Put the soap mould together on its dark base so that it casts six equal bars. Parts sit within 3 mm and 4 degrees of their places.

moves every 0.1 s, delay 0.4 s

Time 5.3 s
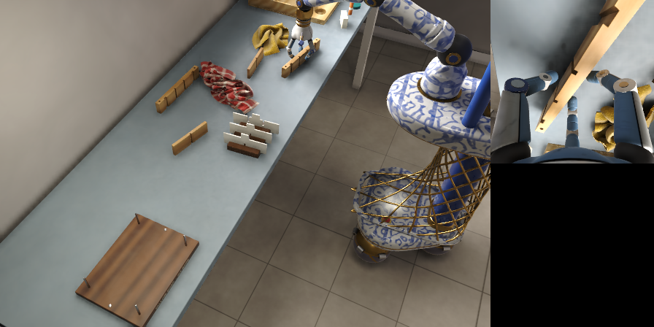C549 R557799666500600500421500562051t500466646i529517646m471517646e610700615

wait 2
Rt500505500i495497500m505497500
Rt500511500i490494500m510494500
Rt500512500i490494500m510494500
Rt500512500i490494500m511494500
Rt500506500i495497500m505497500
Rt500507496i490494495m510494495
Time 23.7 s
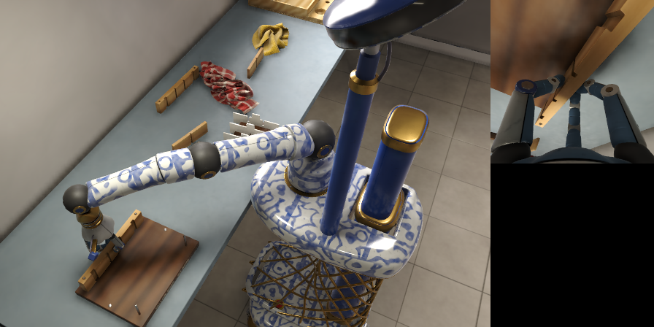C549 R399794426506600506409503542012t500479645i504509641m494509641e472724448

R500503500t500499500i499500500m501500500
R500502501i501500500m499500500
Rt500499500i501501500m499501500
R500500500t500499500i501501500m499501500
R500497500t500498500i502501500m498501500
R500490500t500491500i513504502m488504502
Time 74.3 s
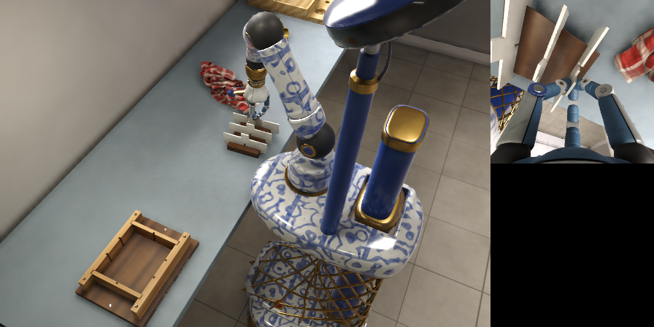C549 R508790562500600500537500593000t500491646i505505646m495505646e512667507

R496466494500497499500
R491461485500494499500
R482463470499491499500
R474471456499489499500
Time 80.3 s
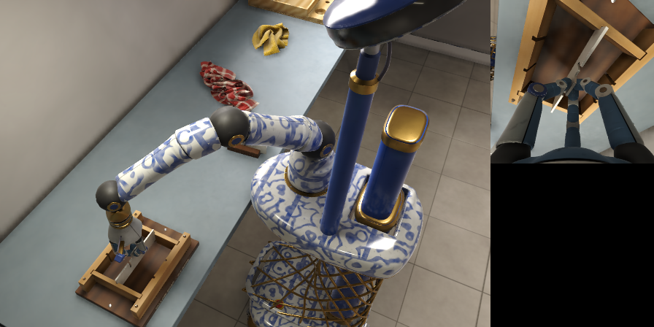C549 R420784416501600498411502546000t500491646i505505646m495505646e490690444

R500505500
R500505500
R500504500
R500504500
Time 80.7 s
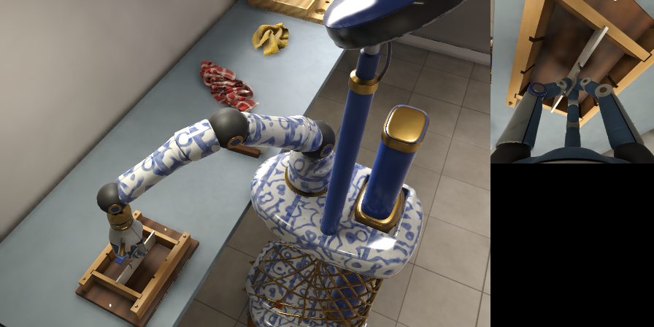C549 R420786416501600498411502546000t500491646i505505646m495505646e489691444

hold
hold
R500503500t500514492i483489488m517489488
Rt500499500i499500500m501500500
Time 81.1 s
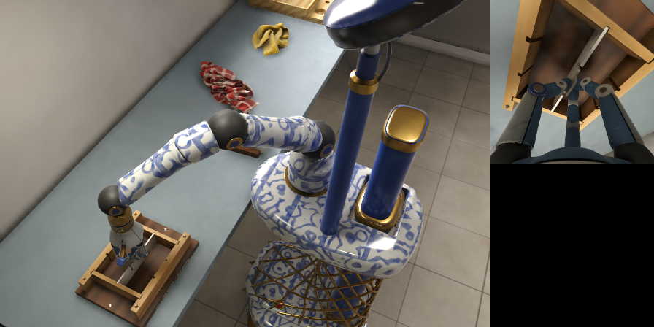C549 R420788416501600498411502546000t500491646i505505646m495505646e489692444

Ri501500500m499500500
R500502500t500499500i501501500m499501500
Rt500499499i501500499m499500499
R500498501t500498499i502501499m498501499
R500491500t500491500i508504500m492504500
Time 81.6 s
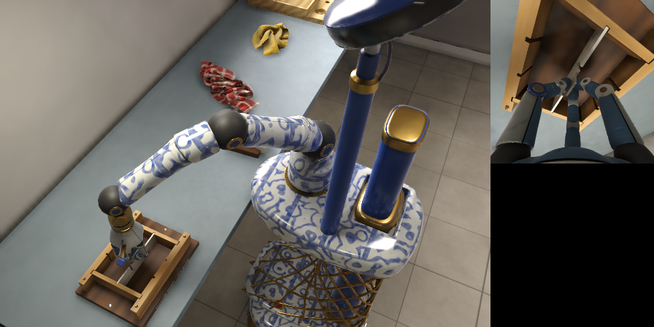C549 R420788416500600498411501546001t500490646i506505646m495505646e489692444

R501482501t500484500i513506501m486506501
R504475506500499500500t500483500i516508501m483508501
R509472514500496500500t500490500
R518480528500492500500
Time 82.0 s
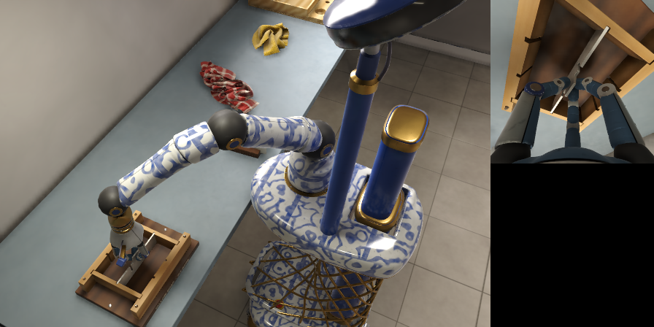C549 R420789416501600498411502546005t500488646i508506646m493506646e489692444

R528492542500488500500i504501500
R533498550500484500500
R534499551500481500500i501500500
R534500551501479499500
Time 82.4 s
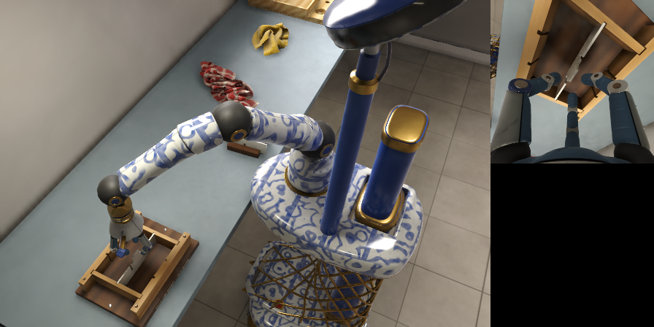C549 R421779419500600498410501543039t500470646i523514647m477514647e492686446

R533500551501478499500
R533500550500477500500
R533499550500477500500
R533500550501476499500
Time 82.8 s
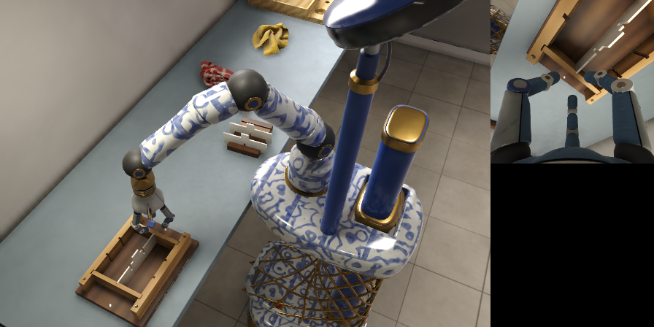C549 R434777438500600497403500522044t500470646i526515647m474515647e502672458

R532500550501476499500
R532500550501475500500
R533500550501475500500
R533500550501475499500
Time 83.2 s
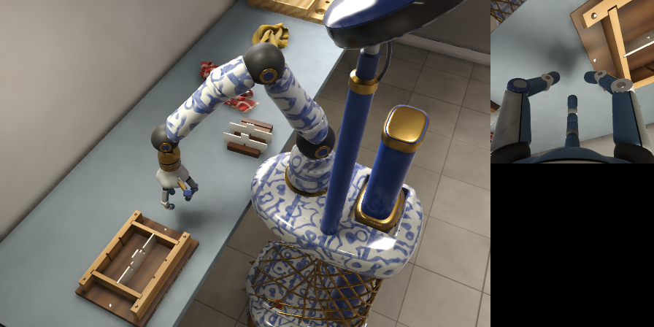C549 R449777460499600498401499489044t500470646i526515647m474515647e512663470

R531499549500476499500
R532499550500476499500
R533500551501477500500
R533501551501479500500
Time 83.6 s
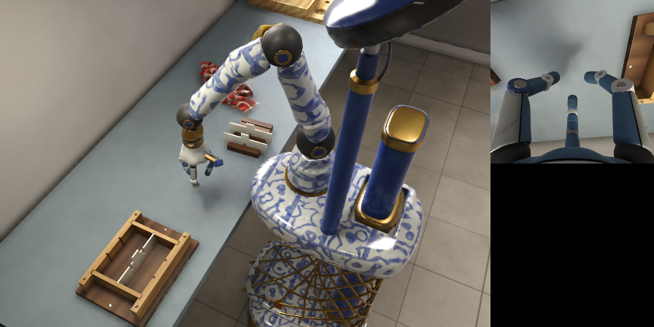C549 R463777482499600499411499454044t500470646i526515647m474515647e522658479

R532501550501480500500
R531502549501482499500
R529503546501485499500
R525503540501488500500
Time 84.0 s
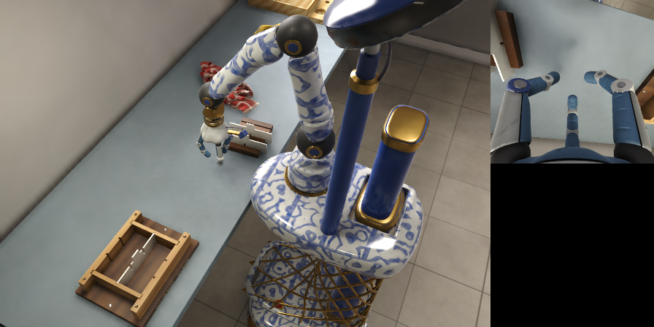C549 R477777503500600499433499426044t500470646i526515647m474515647e531656485

R520503533501491500500
R514502525501495499500
R509502516
R505501508
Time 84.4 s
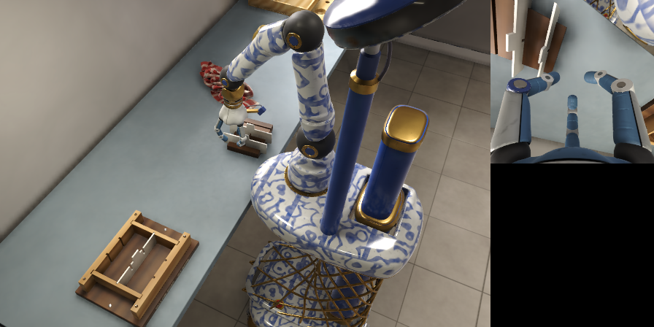C549 R489777521500600499453499412044t500470646i526515647m474515647e534656489

R502500503500500500500
hold
hold
R499506500t500502500i498499500m502498500
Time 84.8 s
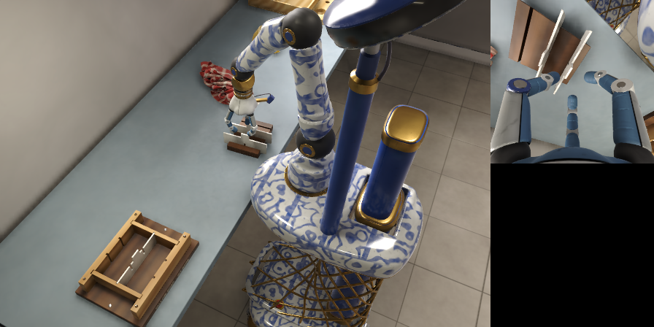C549 R498779534500600500463500407044t500470646i526515647m474515647e533656493

R499514501t500504500i496498500m504497500
R499520501t500504500i496498500e482506507
R500522500t500504500i496498500m504497500e480507508
R500518500t500504500i496498500m504497500
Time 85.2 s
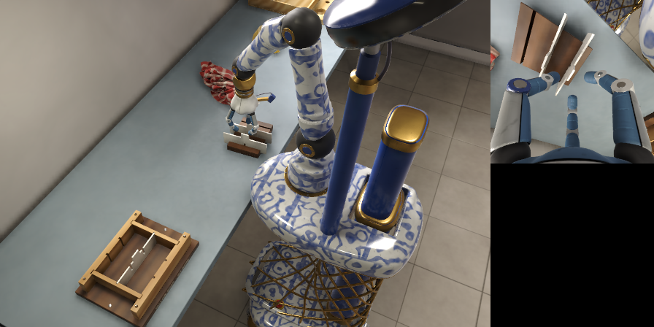C549 R498779535500600500463500407044t500470646i526515647m474515647e533656493

R501513500t500504500i496498500m504498500
R501507500t500504500i496497500m505498500
Rt500504500i496497500m505498500
Rt500504500i496497500m505497500
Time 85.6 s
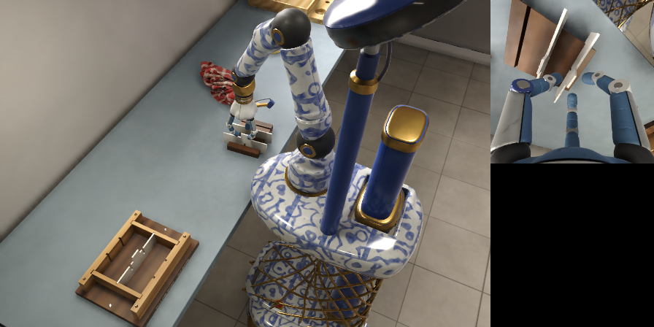C549 R498787535500600500463500407035t500474646i522513647m478513647e526659496

Rt500504500i495498500m505497500
Rt500504500i495498500m505497500
Rt500504500i495498500m505497500
Rt500504500i495497500m505497500
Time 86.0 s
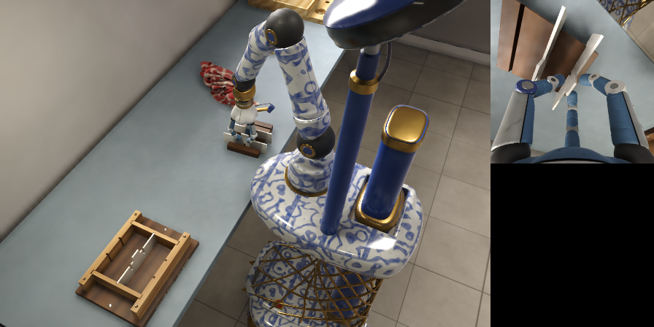C549 R498790535500600500463500407025t500479646i518510647m483510647e524660498

Rt500504501i495497500m505497500
Rt500504501i495497500m505497500
Rt500505500i495497500m505497500
Rt500502499m503498499
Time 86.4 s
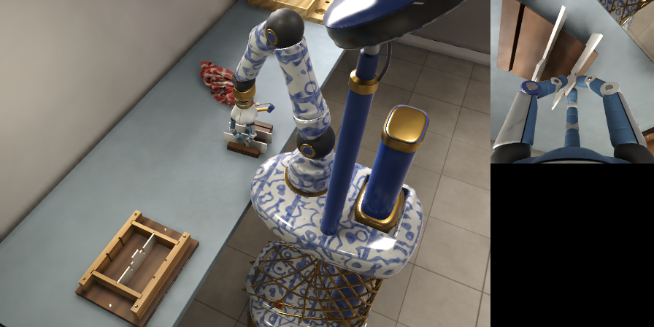C549 R498790535500600500463500407013t500484646i512507647m489507647e524660498

Rt500512494i486492491m514491490
Rt500522487i475485479m526484478
Rt500529480i468481468m533480467
R500499500m532481469
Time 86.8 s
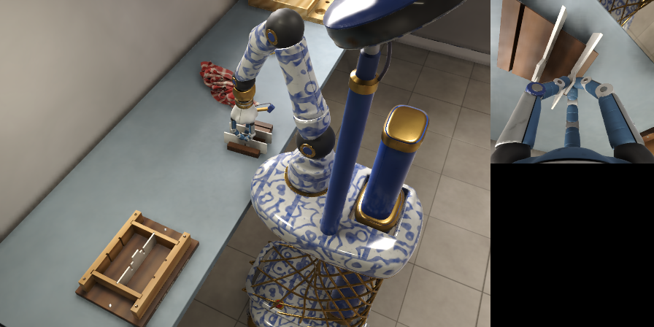C549 R498790536500600500463500407004t500487648i508505648m493505648e524660498

R499493500m532481469
R499486500
R501480500
R500476500
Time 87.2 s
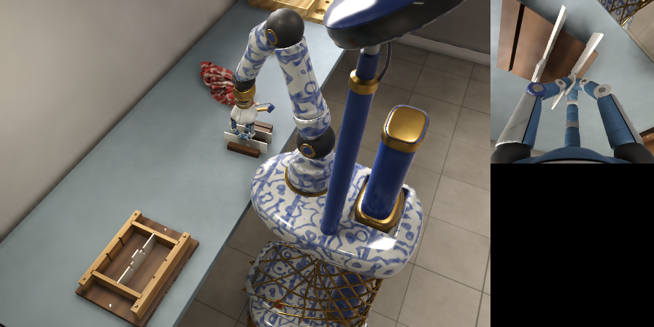C549 R498790535500600500463500407000t500490646i505504646m495503646e524660498

R496470495i469481470
R491465487
R483467473501500500500
R474475459501501499500
